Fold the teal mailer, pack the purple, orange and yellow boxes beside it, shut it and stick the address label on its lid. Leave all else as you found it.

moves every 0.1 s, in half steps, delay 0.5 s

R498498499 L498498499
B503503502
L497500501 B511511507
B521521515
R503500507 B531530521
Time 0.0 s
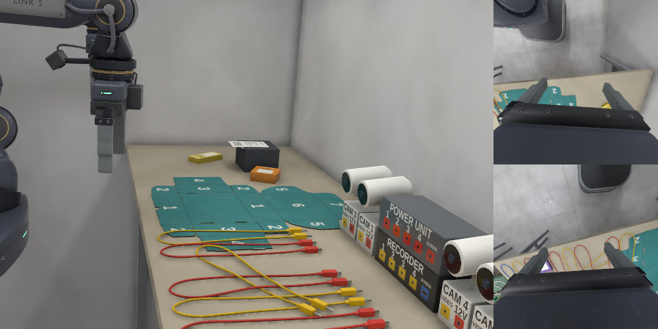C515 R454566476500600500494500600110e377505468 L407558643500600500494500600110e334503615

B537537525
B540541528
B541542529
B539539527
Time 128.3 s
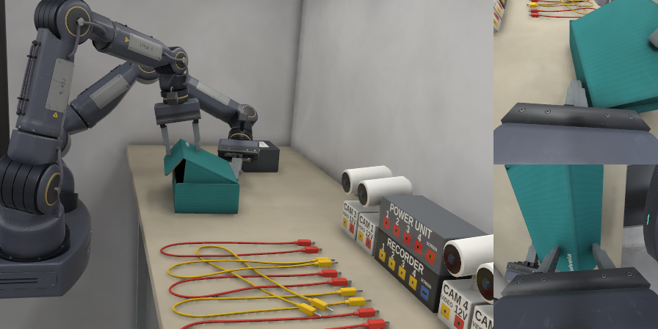C515 R468594617518598504403518486065e411515555 L501613623495557418400500507000e434545665

R507486500499500504500
R506496499502500494500
R503498499503500492500
hold
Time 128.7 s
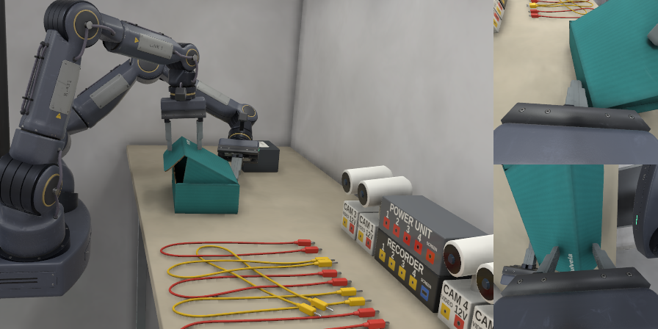C515 R470591616503600500401503485065e416517559 L501613623495557418400500507000e434545665

R501500498
hold
hold
hold
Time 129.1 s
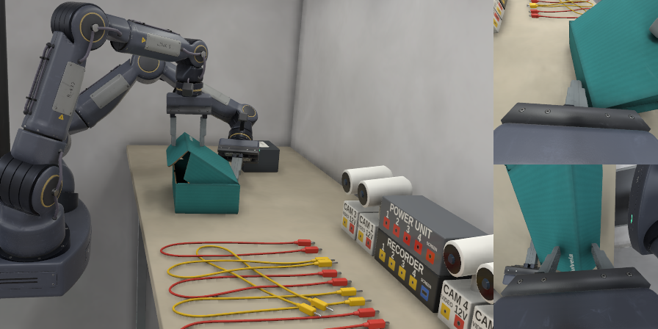C515 R471589616503600501401503485061e417517559 L501613623495557418400500507000e434545665

R504502498501500488494
R509504497503500478488 L498498496500502500500
R508504498503498478500 L498498496500504500500
R508504498504498481484
R507502500504500483500 L498498496
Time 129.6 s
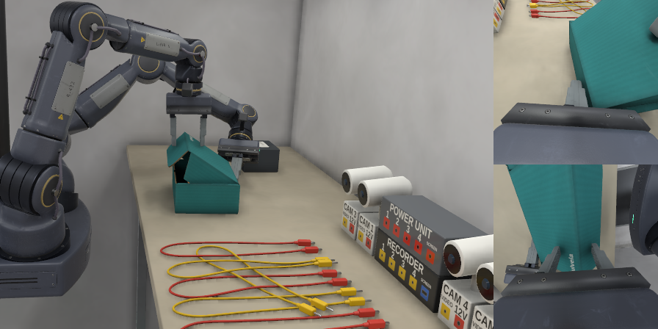C515 R471589617503600501401503485061e417517559 L501613623495557418400500507000e434545665

R506502499503500485497
R506502499502500489500
R504502498502502494500
R504502498501502496500
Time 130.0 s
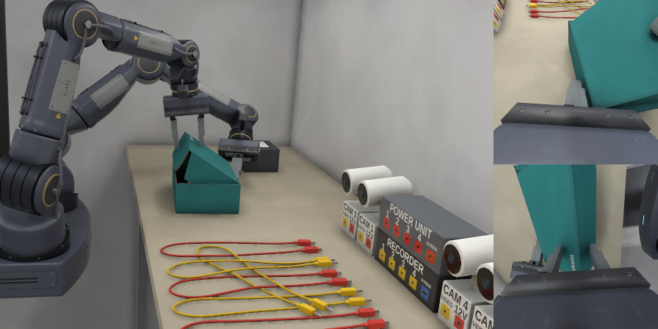C515 R472590617516599502403516484046e413515556 L502613623493557418400500508000e435545665

R501506498500500493500
R499510497501500488500
R497512498502500487500
R495514497503500485500e476496500
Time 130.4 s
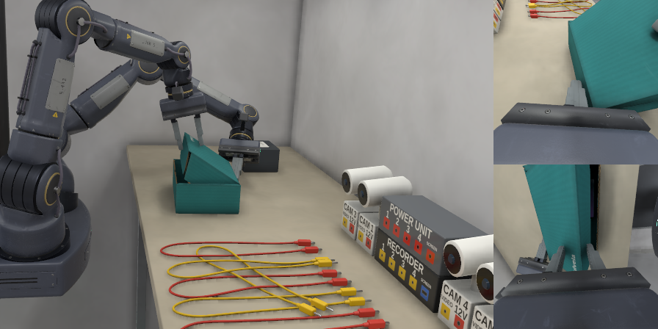C515 R473590617524597504404524485042e411514555 L502613623494557418400501508000e435545665

R495516497504500483503
R493518496502500482500
R495516497503500485500
R495514497502500489500
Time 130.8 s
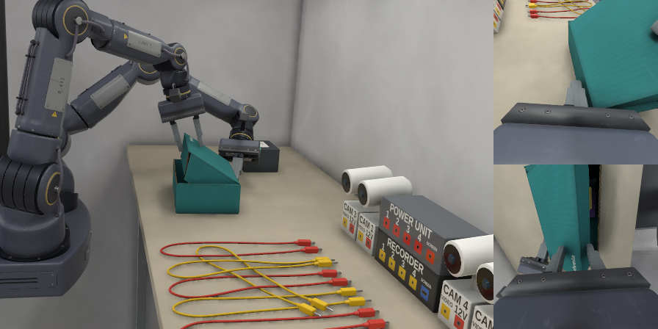C515 R473592617529595505406530485042e408514555 L502613623494557418400501508000e435545665

R495512497501500491500
R497508498
hold
hold
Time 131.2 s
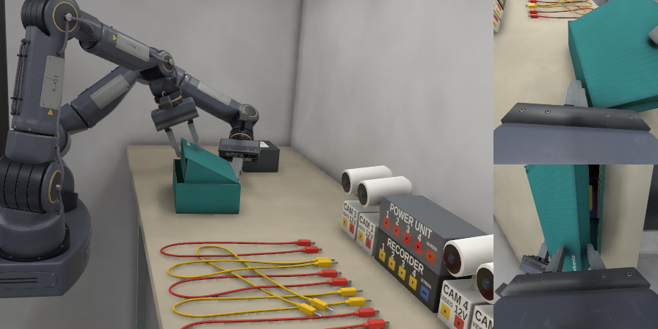C515 R472595616541591507410541486043e403513554 L502613623494557418400501508000e435545665

hold
hold
R493506496498502513510
R487508494495500528516
